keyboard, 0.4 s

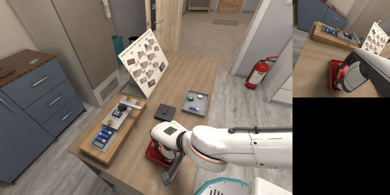R 29 555 237, -1 100 1, -56 -1 83, 27, tips 22 34 177, 21 100 178, 9 64 89, -14 61 79, -31 59 72. Base. Camera 581, -5 70 71, 100 7 0

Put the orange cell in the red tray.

> a1 r3 z4 thumb 0 -5 0 index 0 5 0
